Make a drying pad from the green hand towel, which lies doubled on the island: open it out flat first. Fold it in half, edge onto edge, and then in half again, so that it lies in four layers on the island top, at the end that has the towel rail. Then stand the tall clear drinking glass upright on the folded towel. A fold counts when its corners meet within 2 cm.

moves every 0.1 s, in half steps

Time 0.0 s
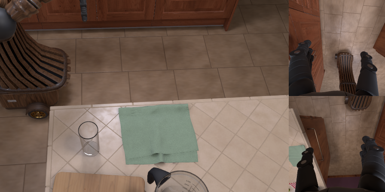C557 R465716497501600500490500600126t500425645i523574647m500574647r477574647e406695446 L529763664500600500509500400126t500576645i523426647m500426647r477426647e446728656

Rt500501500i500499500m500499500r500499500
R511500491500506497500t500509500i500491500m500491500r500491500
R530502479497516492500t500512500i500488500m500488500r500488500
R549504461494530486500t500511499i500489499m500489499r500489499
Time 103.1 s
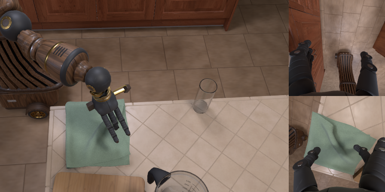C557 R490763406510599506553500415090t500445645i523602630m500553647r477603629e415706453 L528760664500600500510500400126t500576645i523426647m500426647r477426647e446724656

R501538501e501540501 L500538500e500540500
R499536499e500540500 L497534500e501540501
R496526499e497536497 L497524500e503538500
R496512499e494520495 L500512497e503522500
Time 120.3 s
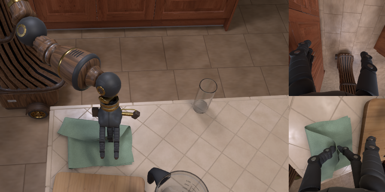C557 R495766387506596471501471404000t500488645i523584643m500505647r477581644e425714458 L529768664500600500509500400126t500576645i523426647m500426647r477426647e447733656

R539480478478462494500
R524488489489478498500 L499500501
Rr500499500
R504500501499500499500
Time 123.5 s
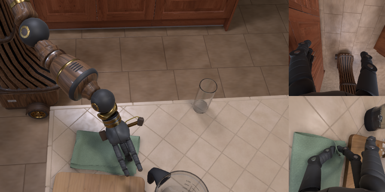C557 R510776374539580454515445417000t500488645i523584643m500505647r477577645e426718460 L529768664500600500510500400126t500576645i523426647m500426647r477426647e446734656

R499498499
hold
L501500499
hold
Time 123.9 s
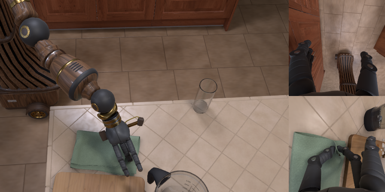C557 R510776374539580454515445417000t500488645i523584643m500505647r477577645e426718460 L529768664500600500510500400126t500576645i523426647m500426647r477426647e447734656

hold
R490496478498510493500
R482496460496518486500
R486498471498514490500 L497498500
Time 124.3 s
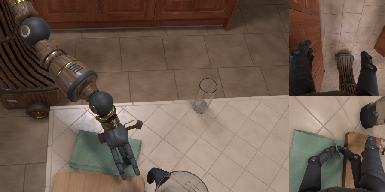C557 R509775369540577451506444417000t500489645i523584643m500505647r477577645e427717460 L529769664500600500509500400126t500576645i523426647m500426647r477426647e447734656

R492498490
R499496499
L501500501
R503502500 L503502500
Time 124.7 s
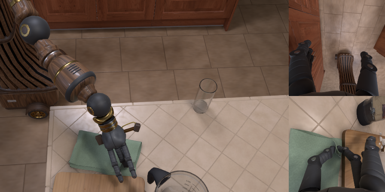C557 R508775368540577450504444417000t500489645i523584643m500505647r477577645e427716460 L528768664500600500509500400126t500576645i523426647m500426647r477426647e446733656

hold
hold
hold
L497498503
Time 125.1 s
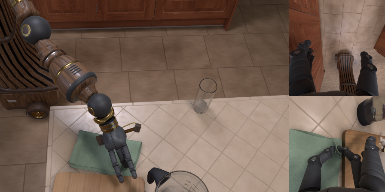C557 R508775368540577450504444417000t500489645i523584643m500505647r477577645e428716460 L529768664500600500509500400126t500576645i523426647m500426647r477426647e447733656

R500498500500500497500
R501498490497502492500
R501498482492504488500
R501500487492504490500
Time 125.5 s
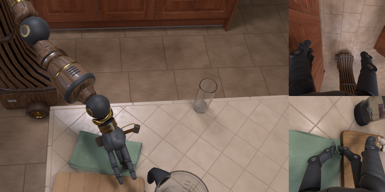C557 R508775366543573447499442419000t500489645i523584643m500505647r477577645e426717459 L529768664500600500509500400126t500576645i523426647m500426647r477426647e447734656

hold
hold
R500498500
hold
